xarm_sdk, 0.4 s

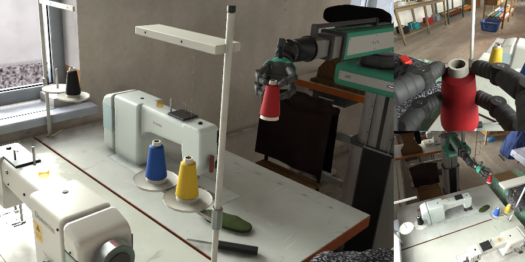R 829 94 400, 85 49 -21, 50 -87 0, 25, tips 18 -21 146, 18 20 146, -18 22 146, -18 -24 146. Camera 1787 816 735, -64 -67 -37, -73 68 4
arm.set_servo_cartesian([829.1, 94.5, 400.2, -179.8, -77.6, 29.8])
arm.set_gripper_position(170)
arm.move_thumb(18.5, -21.1, 146.1)
arm.move_index(18.4, 20.2, 146.1)
arm.move_middle(-18.4, 21.9, 146.3)
arm.move_ring(-18.4, -23.7, 146.4)

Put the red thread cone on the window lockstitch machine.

arm.set_servo_cartesian([859.8, 0.7, 399.1, -179.7, -77.6, 23.9])
arm.set_gripper_position(69)
arm.move_thumb(18.4, -10.4, 142.6)
arm.move_index(18.4, 5.2, 140.8)
arm.move_middle(-18.4, 6.1, 141.4)
arm.move_ring(-18.4, -7.8, 141.5)
